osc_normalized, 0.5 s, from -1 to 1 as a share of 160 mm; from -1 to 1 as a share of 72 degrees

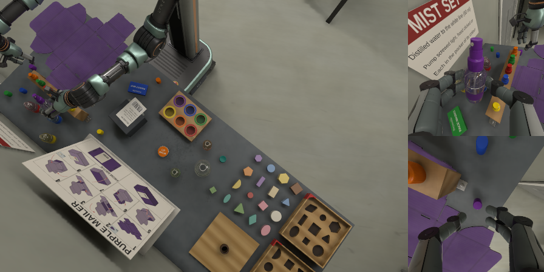R 627 -271 75, -1 1 -100, 49 -87 -1, 34, tips 0 -26 146, 12 25 147, -12 25 147. L 695 42 226, 51 -65 -56, -86 -43 -29, 31, tips 0 22 144, 12 -26 147, -12 -26 147. Base. Camera 562 696 1303, -13 -10 -99, -62 78 0

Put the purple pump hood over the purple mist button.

[0.000, -0.001, -0.012, 0.000, 0.000, 0.000, 0.46, 0.000, 0.000, 0.000, 0.000, 0.000, 0.000, 0.000, 0.000, 0.000, 0.000, 0.000, 0.000, 0.000, 0.000, 0.000, 0.75, 0.000, 0.000, 0.000, 0.000, 0.000, 0.000, 0.000, 0.000, 0.000, 0.000, 0.000, 0.000]
